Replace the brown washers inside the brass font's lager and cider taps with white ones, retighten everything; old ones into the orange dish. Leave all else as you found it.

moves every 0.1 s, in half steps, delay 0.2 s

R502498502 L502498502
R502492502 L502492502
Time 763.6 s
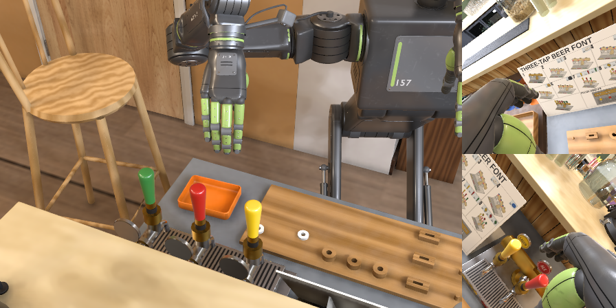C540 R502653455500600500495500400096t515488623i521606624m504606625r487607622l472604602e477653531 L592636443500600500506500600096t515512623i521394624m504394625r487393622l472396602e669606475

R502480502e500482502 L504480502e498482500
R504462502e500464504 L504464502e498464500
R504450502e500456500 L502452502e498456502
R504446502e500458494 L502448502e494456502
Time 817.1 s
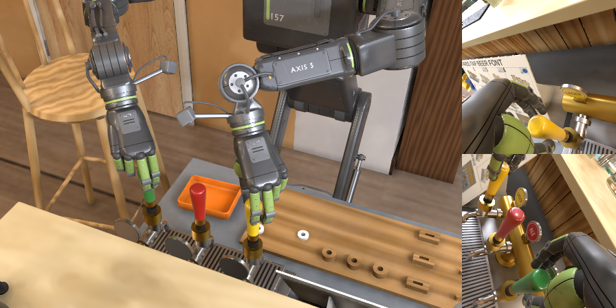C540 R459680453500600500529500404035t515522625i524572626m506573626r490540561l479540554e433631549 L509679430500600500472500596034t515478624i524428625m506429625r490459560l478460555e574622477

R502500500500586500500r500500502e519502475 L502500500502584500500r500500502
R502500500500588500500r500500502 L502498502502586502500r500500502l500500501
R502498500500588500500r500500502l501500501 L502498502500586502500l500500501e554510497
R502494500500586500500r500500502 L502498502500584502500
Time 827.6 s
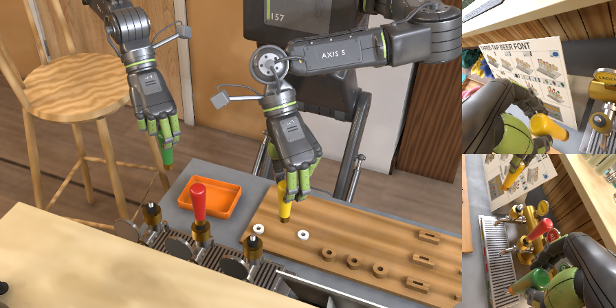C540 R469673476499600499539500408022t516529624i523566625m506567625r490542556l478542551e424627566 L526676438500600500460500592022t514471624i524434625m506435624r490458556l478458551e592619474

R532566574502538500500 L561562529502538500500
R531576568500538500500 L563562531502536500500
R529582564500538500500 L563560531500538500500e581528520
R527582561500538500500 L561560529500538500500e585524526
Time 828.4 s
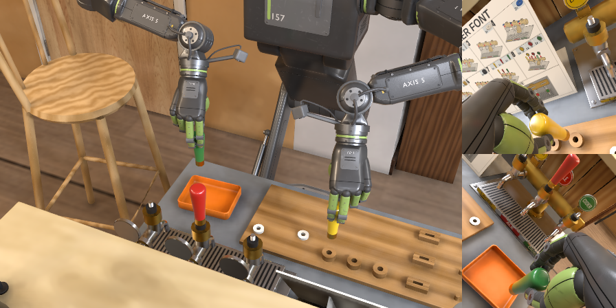C540 R482702508500600500483500402022t516529624i523566625m506567625r490542556l478542551e421639572 L553704451500600500517500598022t516471624i524434625m506435624r490457556l478458551e631632481

R516550539500522500500 L535536520500522500500
R509530524500514500500t502527490 L521520513500514500500t502472489m500512495
R503512512 L510508506
R500502504
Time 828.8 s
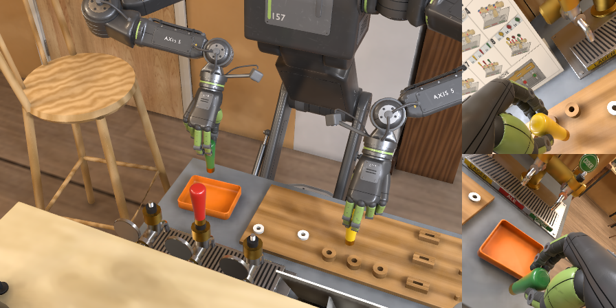C540 R487717519500600500461500408022t516529624i523566625m506567625r490542556l478542551e425653567 L563714456500600500539500592022t516471624i524434625m506435624r490457556l478458551e644636489

hold
hold
R500498502
hold
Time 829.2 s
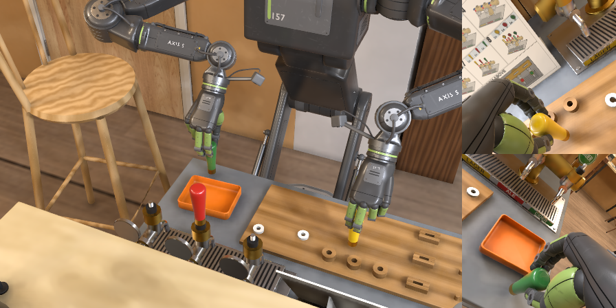C540 R487719520500600500458500409022t515529624i523566625m506567625r490542556l478542551e425655566 L565716457500600500542500591022t515471624i524434625m507435624r490457556l478458551e645637490

R498500502 L498496502
hold
L498498502
hold
hold
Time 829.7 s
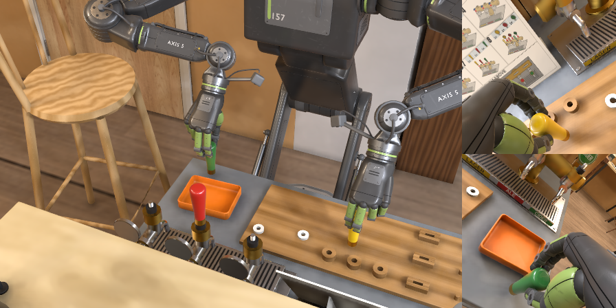C540 R487719520500600500458500409022t515529624i523566625m506567625r490542556l478542551e425655566 L564716456500600500542500591022t515471624i524434625m507435624r490457556l478458551e645637490

hold
R500504502 L500504502
R500512502 L500510502
R500516504 L500514502
R500514504e502502496 L500512502
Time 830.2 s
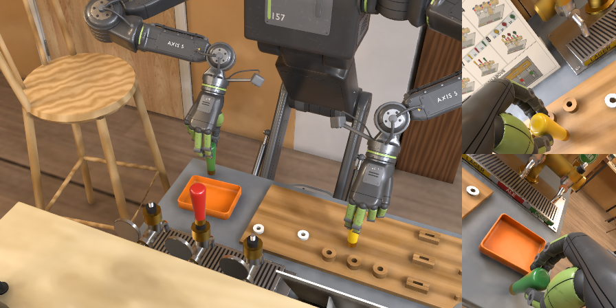C540 R487720520500600500458500409022t515529624i523566625m506567625r490542556l478542551e425656566 L564717456500600500542500591022t515471624i524434625m507435624r490457556l478458551e645637490

Re502498496 L500506502
R500502502t501520493i499490497m499490496 Lt501478493i498511497m499509497
Rt500507498i500497499m500496499 Lt500492498i499504499m500503499
Rt500499500i500501500m500501500 Lt500501500i500499500m500499500
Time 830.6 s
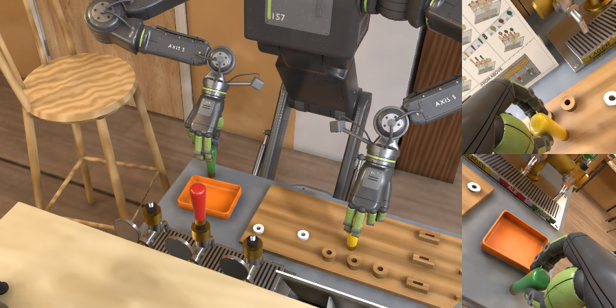C540 R487722521500600500458500409022t515529624i523566625m506567625r490542556l478542551e426656566 L564719456500600500542500591022t515471624i524434625m507435624r490457556l478458551e644638489

Rt500497500i500504500m501503500 Lt500503500i500497500m501497500
R500498502t500496500i500505500m500505500 L500498502t500504500i500495500m500495500
R500484502t500489500i500510500m500511500r500500503l500498504 L500484502t500511500i500489500m500489500r500502503l501502502
R500464502t500491500i500507500m500507500r500499504l500499503 L500464504i500493500m500492500r500501503l500501503
